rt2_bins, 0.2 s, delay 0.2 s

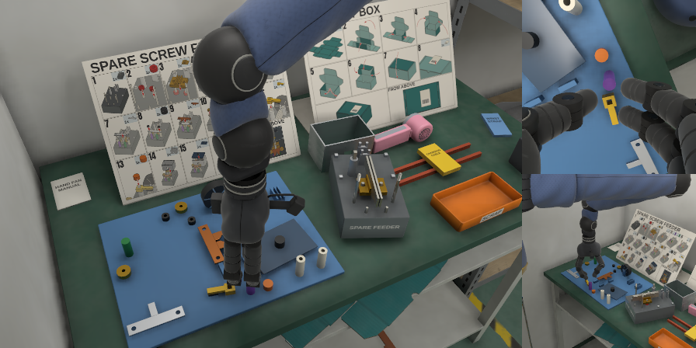R 614 -108 94, -1 0 -100, -64 77 1, 21, tips 0 -23 176, 15 20 178, -15 21 178. Base. Camera 268 198 734, 52 -51 -69, -69 -72 0

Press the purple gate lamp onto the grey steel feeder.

0 130 128 122 128 128 128 219 128 128 128 128 128 128 128 128 128 128 128 128
